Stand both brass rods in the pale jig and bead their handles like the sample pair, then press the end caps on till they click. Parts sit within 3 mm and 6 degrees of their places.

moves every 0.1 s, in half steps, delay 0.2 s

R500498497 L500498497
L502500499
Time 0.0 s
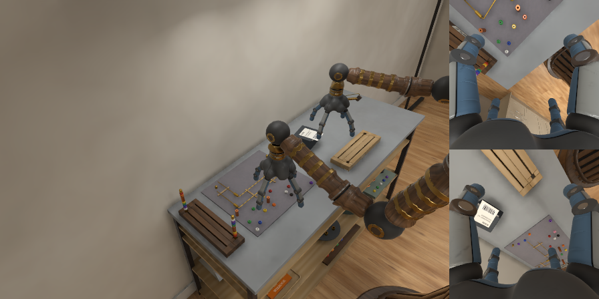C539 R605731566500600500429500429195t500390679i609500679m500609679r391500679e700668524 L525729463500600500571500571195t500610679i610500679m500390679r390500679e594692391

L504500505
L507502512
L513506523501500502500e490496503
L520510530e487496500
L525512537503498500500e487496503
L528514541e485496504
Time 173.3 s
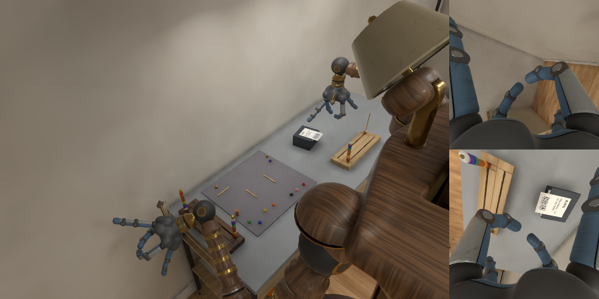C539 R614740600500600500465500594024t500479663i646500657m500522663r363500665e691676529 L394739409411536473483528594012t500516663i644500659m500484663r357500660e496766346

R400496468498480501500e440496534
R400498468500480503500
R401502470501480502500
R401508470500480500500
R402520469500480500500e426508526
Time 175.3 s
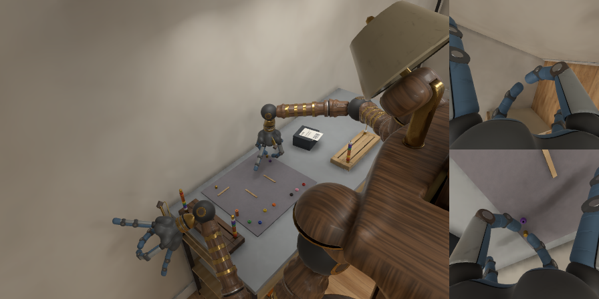C539 R529782576500600500418500558024t500479663i646500657m500522663r363500665e628696545 L393739409411536473483528594012t500516663i644500659m500484663r357500660e496766346

hold
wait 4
R503510497
R506524498
R504538499
R503542497
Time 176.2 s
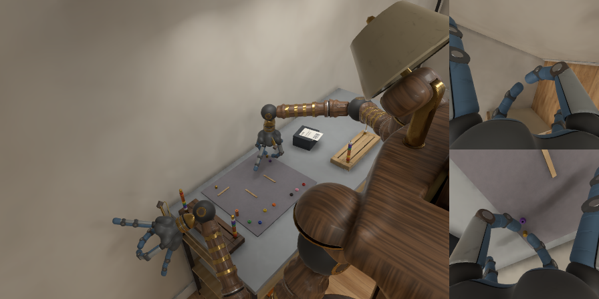C539 R529783576500600500418500558024t500479663i646500657m500522663r363500665e628697544 L393738409411536473483528594012t500516663i644500659m500484663r357500660e496766346

R502536496
R502524499e487508497
R502512499
hold
R502498496
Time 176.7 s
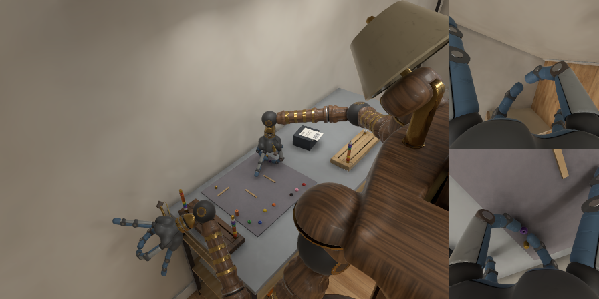C539 R530793576500600500418500558024t500479663i646500657m500522663r363500665e627702543 L393738409411536473483528594012t500516663i644500659m500484663r357500660e496766346

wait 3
R502500499
hold
Rt500499501
Rm499500501
hold
hold
Rt500504500m500495500r491500492
R502500499
Rt500505500m500495500
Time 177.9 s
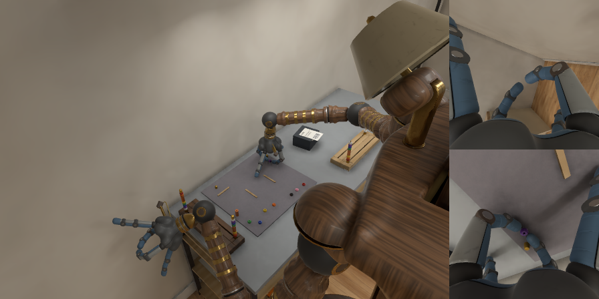C539 R530793576500600500418500558023t500479663i646500657m500521663r363500665e627702543 L393739409411536473483528594012t500516663i644500659m500484663r357500660e496766346

Rt500504500m500495500
Rt500499500m500499500
Rt500501498i498500501m500497497r497500498
Rt500503497i495500505m500494495r501500501
Rt500505497i493500506m500494495r506500505
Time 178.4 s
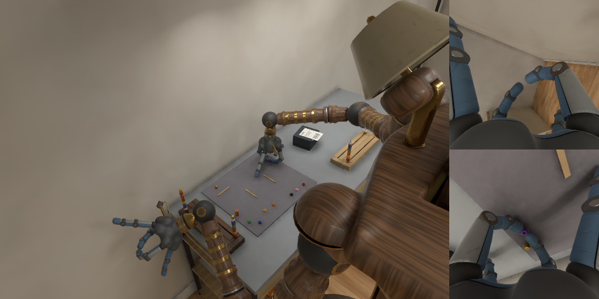C539 R530793576500600500418500558014t500483663i646500658m500516663r358500661e627702543 L393739409411536473483528594012t500516663i644500659m500484663r357500660e496766346

Ri492500506r508500506
Ri492500506r509500507
R500488500i492500506m500494497r508500505
R502470499502498499500i492500506r508500505
R507446499502500499500i492500505r507500505
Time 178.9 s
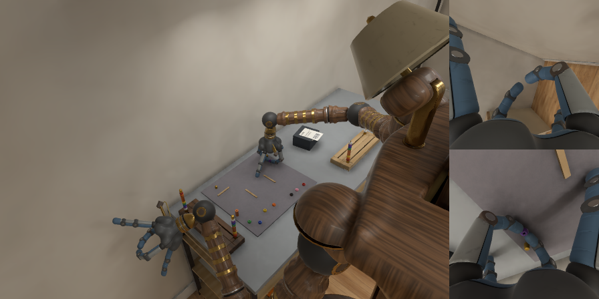C539 R530793576500600499418500558012t500484662i638500664m500515661r366500667e627702543 L393739409411536473483528594012t500516663i644500659m500484663r357500660e496766346

R514422501500504500500i492500505r508500505e517462512
R535416508500508500500i492500505r506500503e533458512
R561426515500512500500i492500505r501500500e552468507
R580440520500514500500r501500500e565476501
R587448525500516500500r504500502e572478496
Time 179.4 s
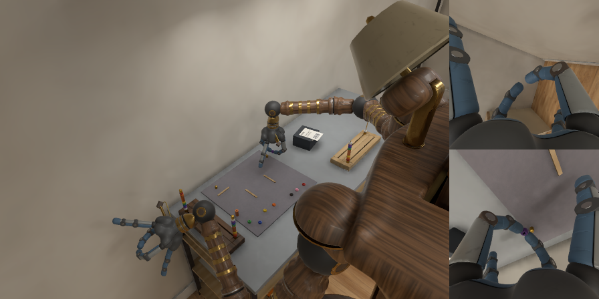C539 R536776578500600501421499561012t500484662i625500673m500515662r377500674e633694545 L393739409411536473483528594012t500516663i644500659m500484663r357500660e496766346

R589450523497518500500e567478494
R589452523497518500500e565478491
R589452523499518498500r503500501e561480489
R587452522499518498500e560478488
R587450522499518498500e558474486
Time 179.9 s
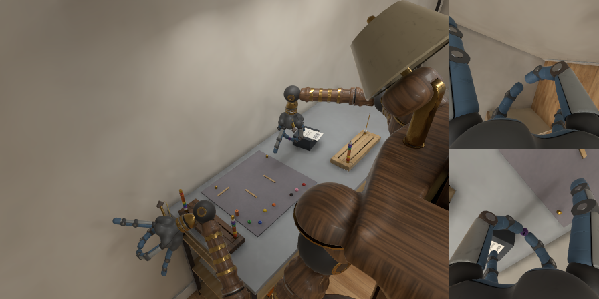C539 R560762585499600500432499573012t500484662i621500676m500515662r381500676e655687543 L393738409411536473483528594012t500516663i644500659m500484663r357500660e496766346

R589448523502518499500r502500501
R587450522500518500500
R589450523499518498500
R590460525499518498500e546478481
R591474524499518498500e546484478
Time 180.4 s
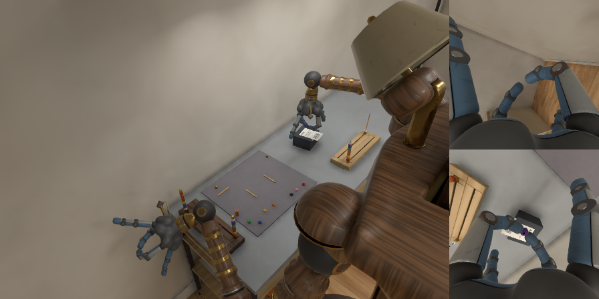C539 R585748591499600500446499584012t500484662i621500676m500515662r384500677e673682538 L394738409411536473483528594012t500516663i644500659m500484663r357500660e496766346

R597486524500520500500e547492475
R600494525502520499500e547496472
R600498525502520499500e543496473
R598500526499520498500e537496475
R598500526499520498500
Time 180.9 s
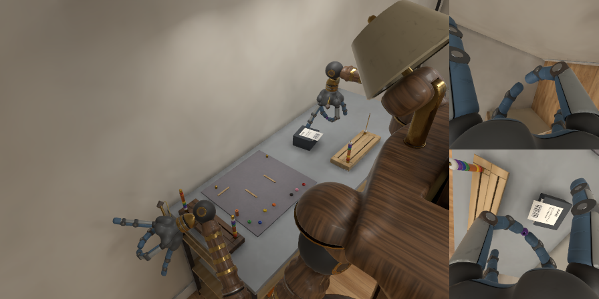C539 R612744599499600500462500593012t500484662i621500676m500515662r384500677e689678530 L394738409411536473483528594012t500516663i644500659m500484663r357500660e496766346

R598498526502520499500
R598498526502520499500
R600498525502520499500e525494480
R600500525502520499500e523492481
R598498526502520499500e517494486
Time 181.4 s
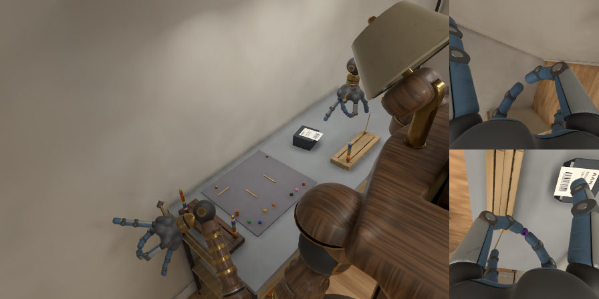C539 R640744607500600500481500598012t500484662i621500676m500515662r384500677e699678522 L394738409411536473483528594012t500516663i644500659m500484663r357500660e495766346

R594498524502520499500e512498490
R591498524502518499500e509496492
R576498518502514499500e506496495
R553498511502510499500e503496497
R531498506502508499500
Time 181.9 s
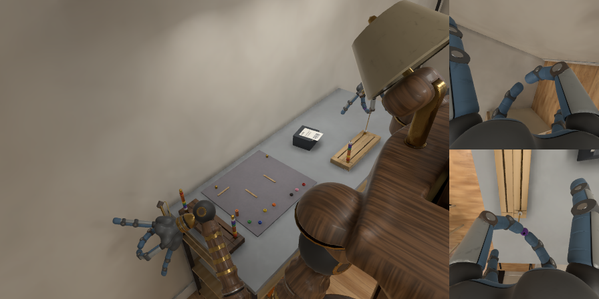C539 R666745614500600500499500600012t500484662i621500676m500515662r384500677e705677517 L394738409411536473483528594012t500516663i644500659m500484663r357500660e496766346

hold
hold
hold
hold
hold
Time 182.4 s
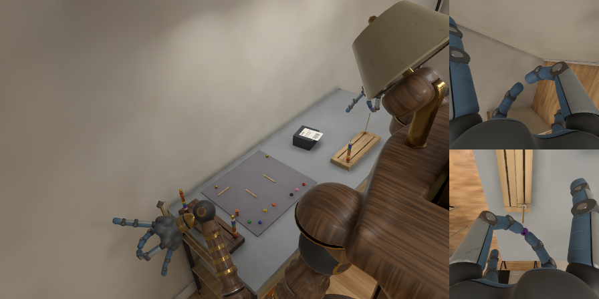C539 R672745616500600500504500600012t500484662i621500676m500515662r384500677e706676516 L393738409411536473483528594012t500516663i644500659m500484663r357500660e495766346

hold
R499496496
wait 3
R502514496
R503528495
R503532495
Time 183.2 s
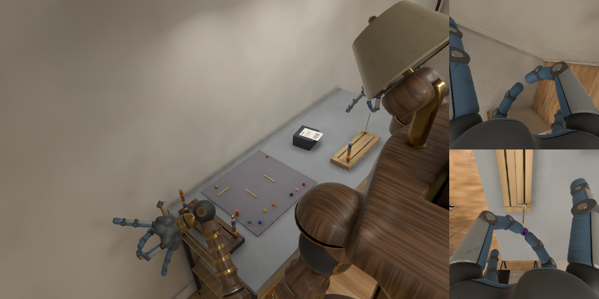C539 R672745615500600500504500600012t500484662i621500676m500515662r384500677e706676516 L394738409411536473483528594012t500516663i644500659m500484663r357500660e496766346

R502528496
R500530497
R500536497
R500552497e491524502
R499566498e487528506
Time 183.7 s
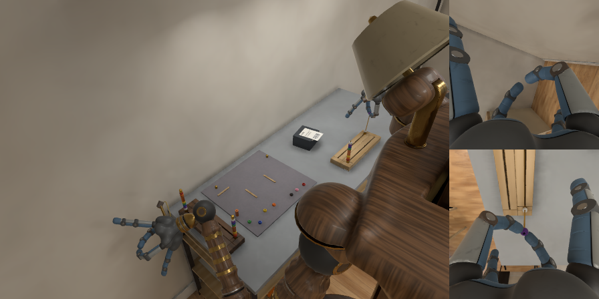C539 R672755615500600500504500600012t500484662i621500676m500515662r384500677e705681515 L394738409411536473483528594012t500516663i644500659m500484663r357500660e495766346

R499570498e485534504
R500566497e485534504
R497552497
R497534497
R499516496500500500500
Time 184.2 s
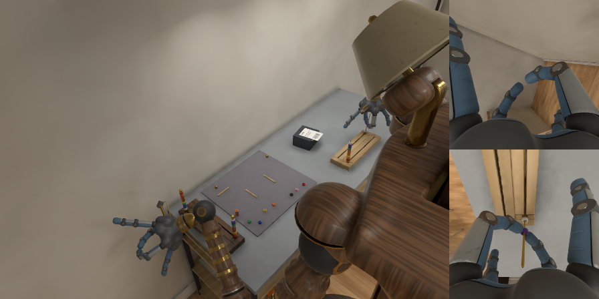C539 R672773615500600500504500600012t500484662i621500676m500515662r384500677e703690516 L394738409411536473483528594012t500516663i644500659m500484663r357500660e496766346

hold
hold
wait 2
Rt500502499m500497498
Rt500501500m500499500
Rt500499500m500501500
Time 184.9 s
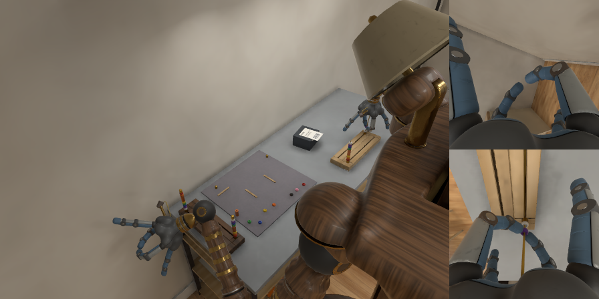C539 R672776615500600500504500600012t500484662i621500676m500515662r384500677e701692516 L394738409411536473483528594012t500516663i644500659m500484663r357500660e496766346

Rt500498500m500502500
Rt500497499m500502499
Rt500497499m500503499
Rt500498500i505500497m500503500r494500497
Ri514500491m500503501r483500491
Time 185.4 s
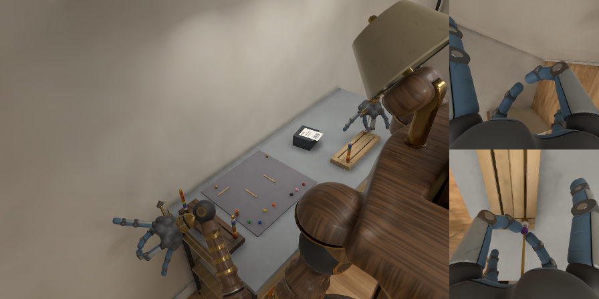C539 R672776615500600500504500600017t500481662i621500676m500518662r384500677e701692516 L394738409411536473483528594012t500516663i644500659m500484663r357500660e496766346

R500486497t500499501i519500487r480500488
R500466497i518500487m500502501r481500487
R500438497i513500490r486500490
R500412497r490500492e509456505
R500396497i504500497r494500495e509446508
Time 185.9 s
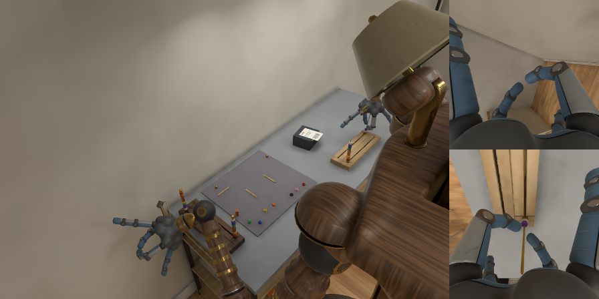C539 R672772615500600500503500600023t500479662i640500663m500521663r363500665e702691515 L394738409411536473483528594012t500516663i644500659m500484663r357500660e496766346

R497390497i502500498r497500497e506444508
R481408482500502500500e508458501
R456436458500506500500e512480493
R434472438498508501500e514498486
R424500428498510501500e511512486
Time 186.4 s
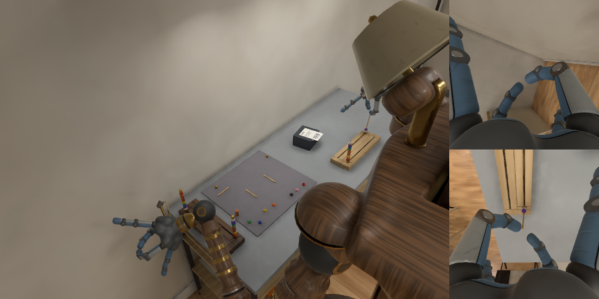C539 R669746613500600501505499600023t500479662i645500658m500522663r355500658e706678515 L393738409411536473483528594012t500516663i644500659m500484663r357500660e496766346

R421516425498510501500e509524485
R418520425498510501500e504528489
R417520426498510501500e497526497
R418520425498510501500e494528499
R418520425498510501500e490528503
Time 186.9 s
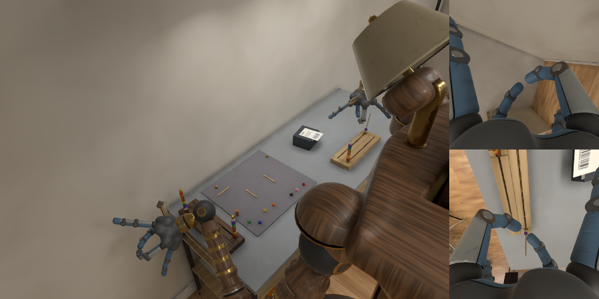C539 R648747594501600501514499599023t500479662i646500658m500522663r355500658e710681510 L394738409411536473483528594012t500516663i644500659m500484663r357500660e496766346

R418520425498512501500e487528506
R418520425498510501500e482530510
R419520426498510501500e479532512
R419520426498510501500e475526517
R419518426498510501500e472526520
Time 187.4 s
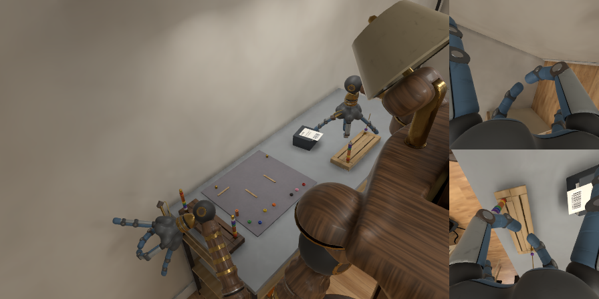C539 R625753574501600501525499597023t500479662i646500658m500522663r355500658e708688510 L394738409411536473483528594012t500516663i644500659m500484663r357500660e496765346

R419518426498510501500e466532522
R418518428498510501500e459534526
R419518426498510501500e455534527
R419518426498510501500e453532528
R419518426498510501500e444534530
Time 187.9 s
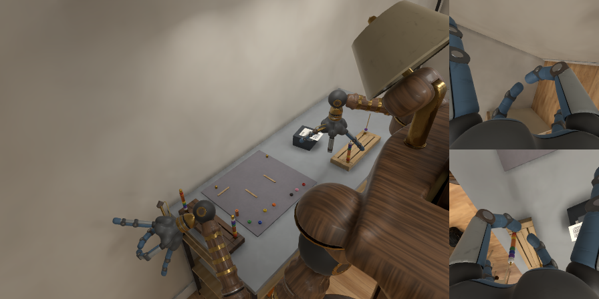C539 R602759554501600500535500594023t500479663i646500658m500522663r355500658e700696516 L394738409411536473483528594012t500516663i644500659m500484663r357500660e495766346

R419518426498510501500e437536530
R419516426501510502500e434528533
R419518426500510500500e431498545
R421518425500510500500e426496545
R421518425498510501500e418520533
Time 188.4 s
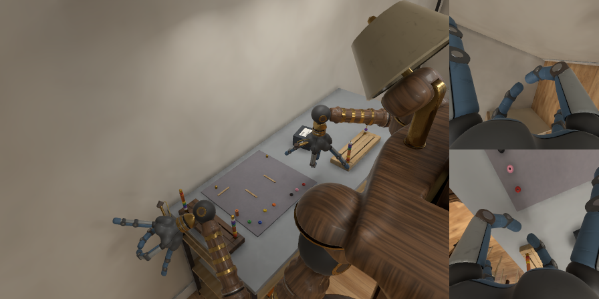C539 R579764534500600500544500590023t500479663i646500658m500522663r355500658e684705524 L394738409411536473483528594012t500516663i644500659m500484663r357500660e496766346

R419518426500510503500e414536524
R421518428501510502500e406538520
R421518428500510500500e402538515
R419518426498510501500e399538509
R419518426498508501500e400536504
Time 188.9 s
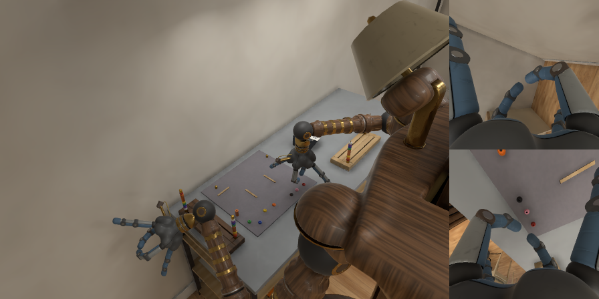C539 R557770515501600501554499584023t500479663i646500658m500522663r355500658e661710534 L393739409411536473483528594012t500516663i644500659m500484663r357500660e496766346

R421518428501508502500e397536496
R422518427501510502500e397534491
R422518427500510503500e398532485
R421518428500510503500e398528480
R421518428500510503500e399526474
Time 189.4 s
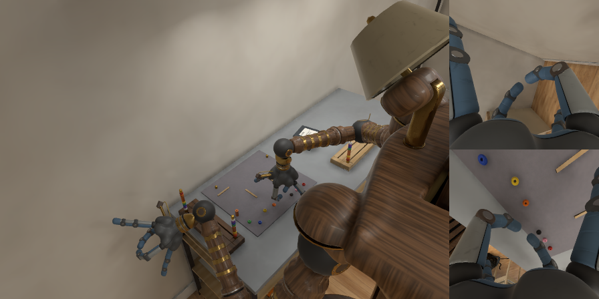C539 R534775495501600500562499579023t500479663i646500658m500522663r355500658e631720534 L393739409411536473483528594012t500516663i644500659m500484663r357500660e496766346

R424518428501510502500e402522471
R426518431500510503500e407518468
R439514444500508503500e426514470
R457508460500506503500e448510478
R475504476
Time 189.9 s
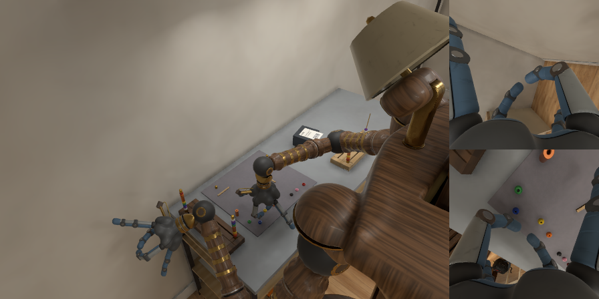C539 R512781476501600500569499572023t500479663i646500658m500522663r355500658e603726527 L393739408411536473483528594012t500516663i644500659m500484663r357500660e496766346

hold
hold
R503498500
hold
hold
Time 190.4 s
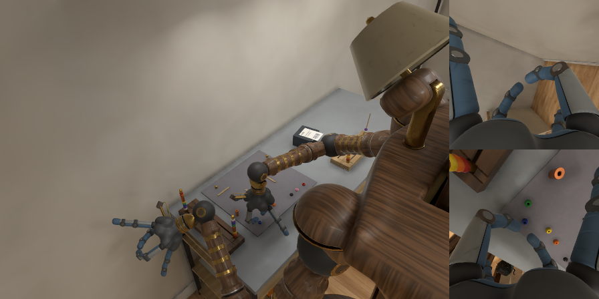C539 R507782472500600500571500571023t500479663i646500658m500522663r355500658e595728524 L393739408411536473483528594012t500516663i644500659m500484663r357500660e496766346

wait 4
R504512502
R505526503
R504536502
R504542502e509510492
R504538502e506508495
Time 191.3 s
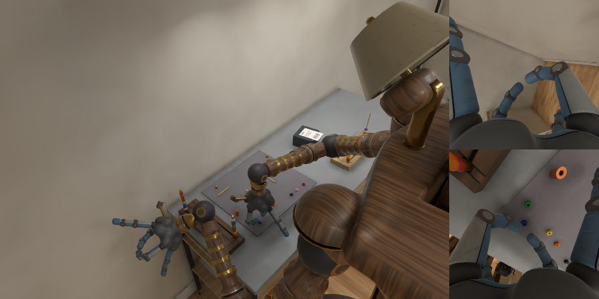C539 R507785472500600500571500571023t500479663i646500658m500522663r355500658e597729523 L393739408411536473483528594012t500516663i644500659m500484663r357500660e496766346

R503526500500500500500e505506496
R502512499
hold
R503500500
hold
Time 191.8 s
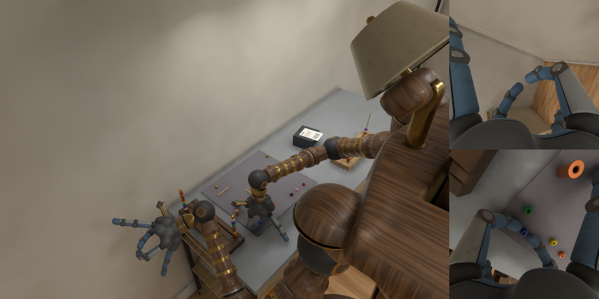C539 R507793472500600500571500571023t500479662i646500658m500521663r355500658e598731522 L393739408411536473483528594012t500516663i644500659m500484663r357500660e496766346

Rt500502500m500498500
Rt500504500m500496500
hold
Rt500504501m500496501
Rt500504501m500496501
Rt500499500m499500500
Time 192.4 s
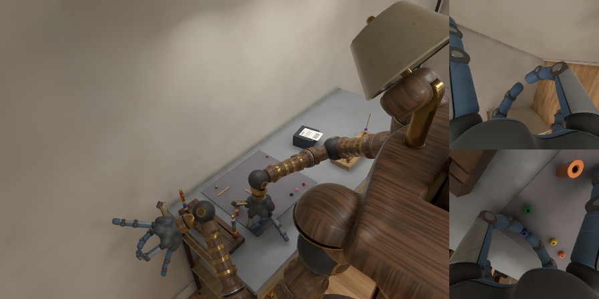C539 R508793472500600500571500571016t500483662i646500658m500518662r355500658e599731522 L393739408411536473483528594012t500516663i644500659m500484663r357500660e496766346

Rt500501498i498500502m500497497r501500502
Rt500503497i494500505m500494495r506500505
Rt500505497i492500506m500493495r508500506
Rt500504497i492500506r508500506
R502496499t500504497i492500506r508500506
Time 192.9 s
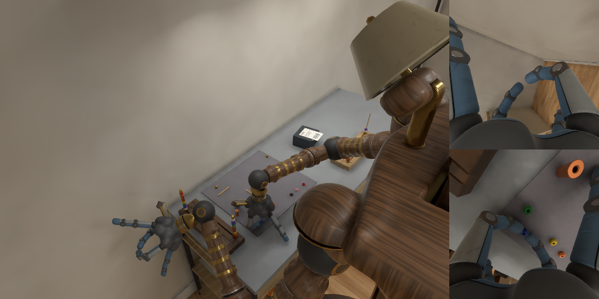C539 R508793472500600500571500571013t500484662i642500661m500516662r358500660e599731522 L393739408411536473483528594012t500516663i644500659m500484663r357500660e496766346

R502478499i492500506r508500505
R504458502i492500505r508500505
R513434510i492500505r508500505e500476518
R528422521500496500500i492500505r507500504e511468530
R548434541500494500500i492500505r507500504e542472533
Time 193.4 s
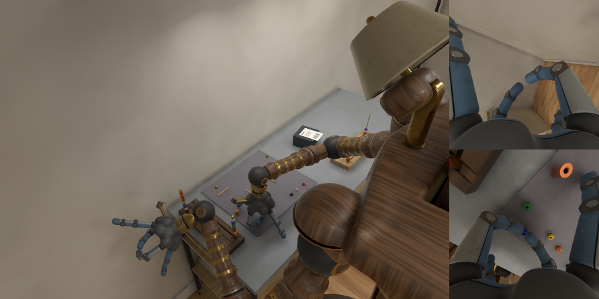C539 R508787473500600500571500571012t500484662i631500669m500516662r370500669e598730523 L393739408411536473483528594012t500516663i644500659m500484663r357500660e496766346

R569456560499492498500i491500505r507500504e573478533
R581470568499490498500i491500504r506500503e591478532
R582476570499490498500i493500503r506500503e595478528
R581478568499490498500r506500503e597476524
R581476568500488497500e596472520
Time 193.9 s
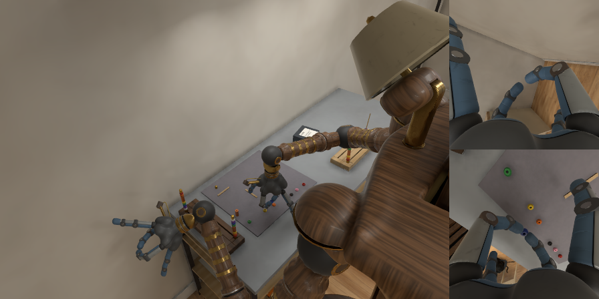C539 R524773487499600500565501576012t500484662i618500676m500516662r380500674e613723531 L393739408411536473483528594012t500516663i644500659m500484663r357500660e496766346

R581476568500488497500e597470514
R580478569502490499500e597468509
R580478569502490499500e598468503
R581476568499490498500e596466497
R580476567499490498500e592466492
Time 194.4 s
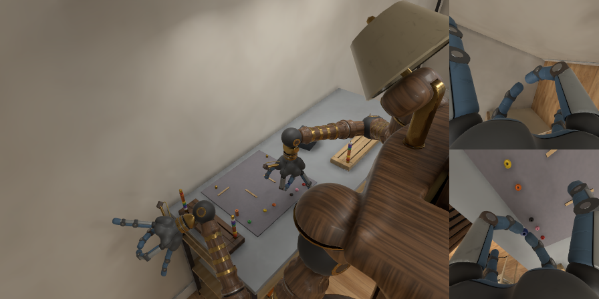C539 R546767506499600500557500582012t500484662i616500677m500516662r385500677e642716535 L393739408411536473483528594012t500516663i644500659m500484663r357500660e496766346

R578476568500490497500e589466489
R578476568502490499500e585464485
R578476568502492499500e582464480
R578476568502492499500e576464477
R577476566499490498500e571464476
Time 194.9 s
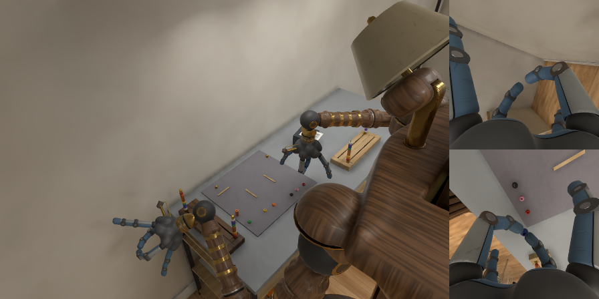C539 R568760525499600500548500588012t500484662i616500677m500516662r385500677e669706532 L393739409411536473483528594012t500516663i644500659m500484663r357500660e496766346

R577476566499490498500e567466474
R577476566502490499500e558468473
R577474566502490499500e555468473
R579476565502490499500e550470472
R579476565502490499500e545470473
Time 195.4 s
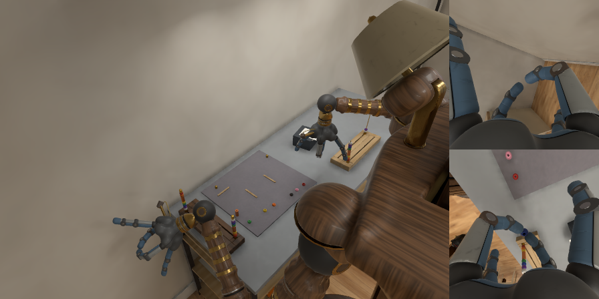C539 R590754544500600500539501592012t500484662i616500677m500516662r385500677e690697524 L394738409411536473483528594012t500516663i644500659m500484663r357500660e496766346

R577476566502490499500e539472476
R577476566500490500500e534472478
R577476566500490500500e530472480
R577480566502490499500e526472484
R579484565502492499500e521478485
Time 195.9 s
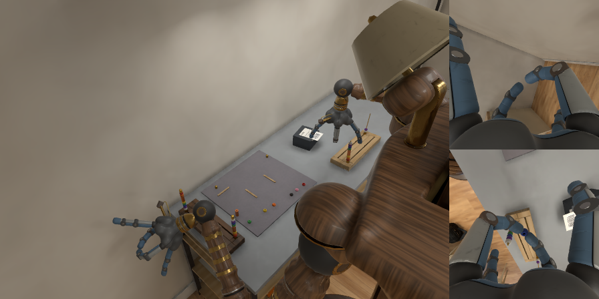C539 R612748563499600499530501595012t500484662i616500677m500516662r385500677e703689515 L394738409411536473483528594012t500516663i644500659m500484663r357500660e496765346

R580486567502492499500e516484487
R580490567502490499500e512486490
R578496568502490499500e507484497
R578498568502490499500e504486499
R578496568502490499500e501486502
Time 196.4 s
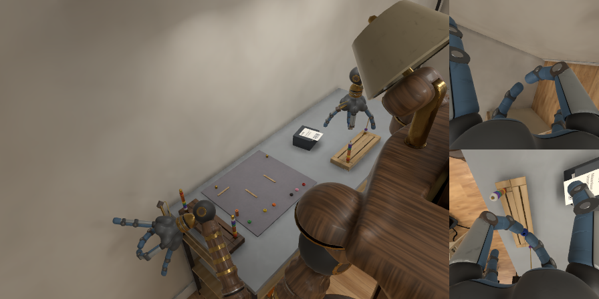C539 R635745583499600499520501598012t500484662i616500677m500516662r385500677e709683511 L394738409411536473483528594012t500516663i644500659m500484663r357500660e496765346

R580496567503490497500e496484508
R580498567503490497500e493486511
R577498566503490500500e490488513
R573498564503490500500e484488521
R569498560503490497500e480486524
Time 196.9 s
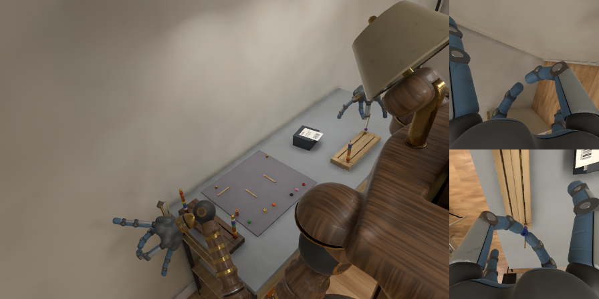C539 R657745602499600499510501599012t500484662i616500677m500516662r385500677e709679512 L394738409411536473483528594012t500516663i644500659m500484663r357500660e496766346

R552496545503494497500
R533496528503496497500
R514498511
hold
hold
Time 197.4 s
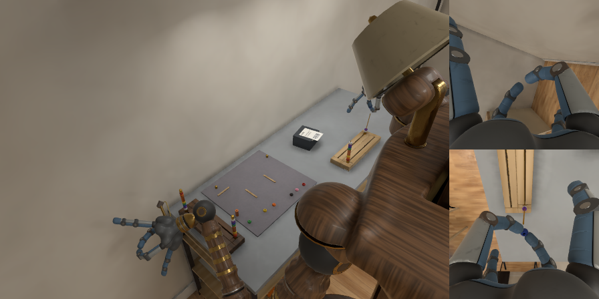C539 R672745615499600499503501600012t500484662i616500677m500516662r385500677e706676516 L394738409411536473483528594012t500516663i644500659m500484663r357500660e496766346

hold
hold
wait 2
Rm501494496
R500498497
R501510494
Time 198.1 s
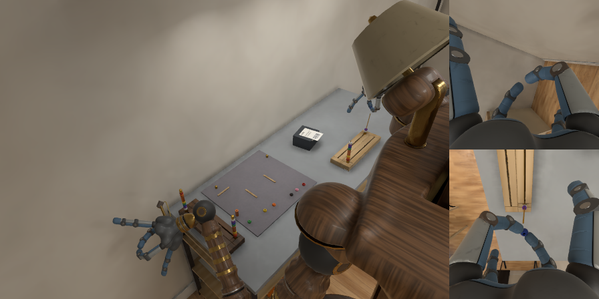C539 R672745615500600500503500600012t500484662i616500677m500516662r385500677e706676516 L394738409411536473483528594012t500516663i644500659m500484663r357500660e496766346

R501526494
R501530494
R501528494
R499530496
R500538497e493516503
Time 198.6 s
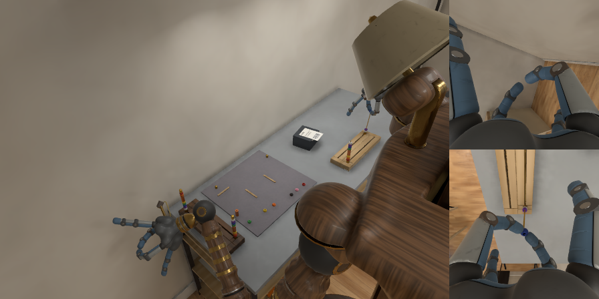C539 R672750615500600500503500600012t500484662i616500677m501516662r385500677e706679516 L394738409411536473483528594012t500516663i644500659m500484663r357500660e496766346

R499550498e491522502
R499562498e488532502
R497570497e485538504
R499568498e484538503
R499552498e487528503
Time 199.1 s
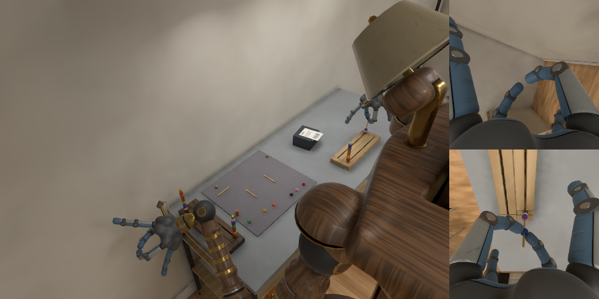C539 R672765615500600500503500600012t500484662i616500677m501516662r385500677e704686515 L394738409411536473483528594012t500516663i644500659m500484663r357500660e496766346

R499534498
R500518497
hold
hold
hold
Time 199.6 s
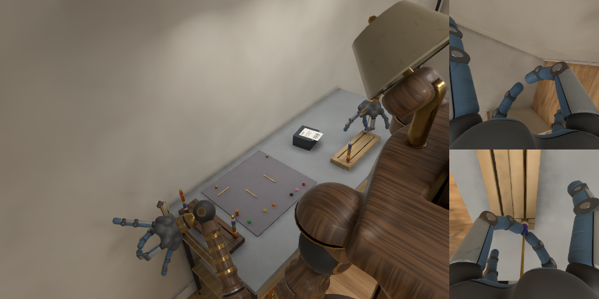C539 R672777615500600500503500600012t500484662i616500677m501516662r385500677e701692516 L393738409411536473483528594012t500516663i644500659m500484663r357500660e496766346

Rt500503498m500495497
Rt500501499m500498499
Rt500499500m500501500
Rt500499500
Rt500498500m500502500
Rt500498500m500502500
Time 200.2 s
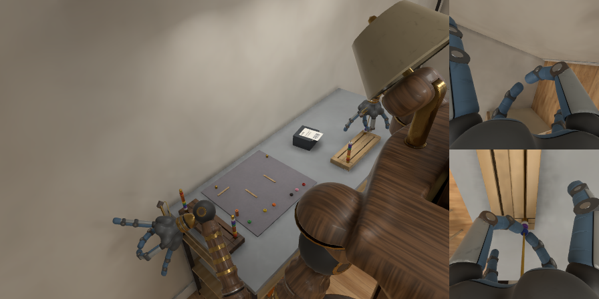C539 R672776615500600500503500600014t500483662i616500677m501517662r385500677e702692516 L394738409411536473483528594012t500516663i644500659m500484663r357500660e496766346

Rt500497500m500503500
Ri509500496r491500496
Rt500498500i519500490r481500489
Ri520500488m500502501r480500489
R499494496t500499501i517500488r481500487
